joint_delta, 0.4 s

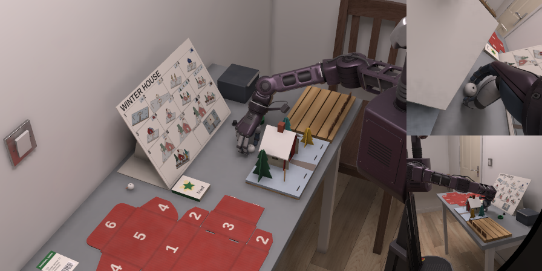R joints 77 10 -100 57 122 -54 -69, 527 73 19, 0 0 -100, -19 98 0, 40, tips 12 13 104, 20 65 106, 5 66 105, -8 34 56, -18 33 50. Torso joints 636. Base. Camera -578 1000 1242, 64 -44 -63, -59 -80 -5

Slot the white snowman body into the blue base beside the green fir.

R498499500498499501499490t500505500i500495500m500495500r500500499l500500500
